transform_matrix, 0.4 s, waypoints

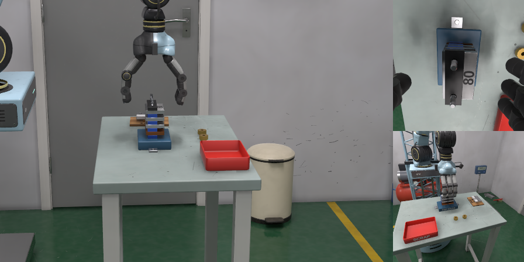R 503 99 138, 0 0 -100, 100 -5 0, 120, tips 0 -75 176, 30 69 178, 0 68 178, -30 69 178. Camera 361 -1657 533, 14 95 -27, 99 -14 1
matrix: 0.050 0.999 -0.002 0.503 0.999 -0.050 0.002 0.099 0.001 -0.002 -1.000 0.138; gripper: 0.120; thumb: 0.000 -0.075 0.176; index: 0.030 0.069 0.178; middle: 0.000 0.068 0.178; ring: -0.030 0.069 0.178

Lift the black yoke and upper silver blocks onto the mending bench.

matrix: 0.051 0.999 0.000 0.502 0.999 -0.051 0.003 0.099 0.003 0.000 -1.000 0.104; gripper: 0.093; thumb: 0.000 -0.063 0.176; index: 0.030 0.051 0.178; middle: 0.000 0.050 0.178; ring: -0.030 0.051 0.178
